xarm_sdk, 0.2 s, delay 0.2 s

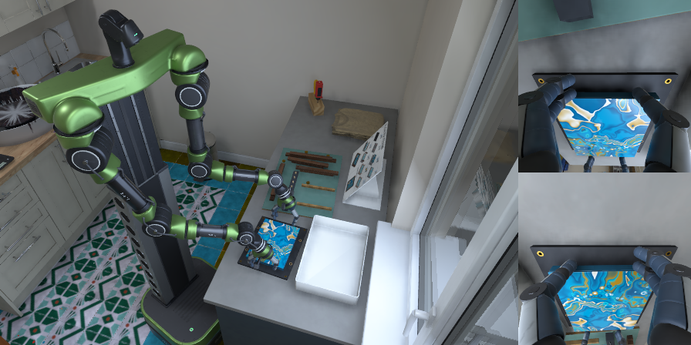R 467 125 41, -7 8 -99, -93 -37 3, 81, tips 0 -50 146, 12 49 147, -12 49 147. L 393 393 43, -1 -11 -99, 99 15 -3, 82, tips 0 50 146, 12 -49 147, -12 -49 147. Base. Camera 1065 -599 1443, -47 57 -67, 79 61 -3
right.set_servo_cartesian([466.7, 125.3, 41.4, 178.1, 5.5, -68.4])
right.set_gripper_position(548)
right.move_thumb(0.0, -49.6, 145.8)
right.move_index(11.5, 49.0, 147.0)
right.move_middle(-11.5, 48.8, 146.8)
left.set_servo_cartesian([393.2, 392.8, 42.7, -178.4, 6.1, 99.0])
left.set_gripper_position(550)
left.move_thumb(0.0, 49.6, 145.8)
left.move_index(11.5, -49.2, 146.9)
left.move_middle(-11.5, -49.0, 146.9)
base.move(0.0, 0.0, 0.0)

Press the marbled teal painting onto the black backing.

right.set_servo_cartesian([457.4, 153.9, 54.7, 179.5, 1.2, -73.0])
right.set_gripper_position(566)
right.move_thumb(0.0, -50.5, 145.8)
right.move_index(11.5, 49.3, 147.0)
right.move_middle(-11.5, 49.8, 146.8)
left.set_servo_cartesian([400.6, 364.4, 56.6, -179.8, 1.5, 98.4])
left.set_gripper_position(566)
left.move_thumb(0.0, 50.6, 145.8)
left.move_index(11.5, -49.8, 146.9)
left.move_middle(-11.5, -49.9, 146.9)
base.move(0.0, -0.1, 0.0)
